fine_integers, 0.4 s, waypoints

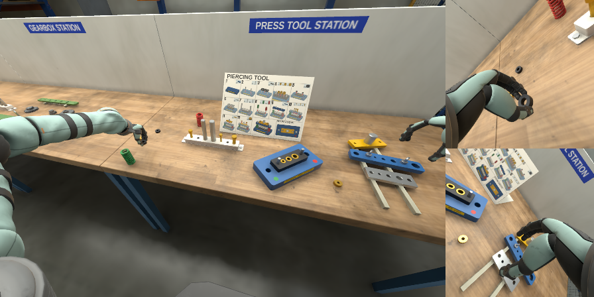R 562 -401 222, 0 0 -100, 97 26 0, 64, tips 13 1 104, 20 78 105, 6 78 105. L 583 526 60, 0 0 -100, -96 -28 -1, 22, tips 13 -22 104, 20 -56 105, 5 -56 105. Base. Camera 143 22 516, 70 20 -68, 24 -97 -3
56196,-40112,22169,-19095,-24881,-21,6424,1309,117,10427,2027,7780,10540,579,7821,10526,58324,52585,5994,-25067,18840,-15,2173,1304,-2170,10436,2009,-5575,10542,535,-5632,10499,0,0,0

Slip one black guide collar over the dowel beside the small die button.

56200,-40164,22144,-19093,-24874,-50,6438,1303,116,10423,2030,7761,10542,581,7802,10525,58218,39067,11188,-24313,19827,0,699,1394,-3242,10184,1907,-4928,10341,523,-5082,10324,2,-12,7
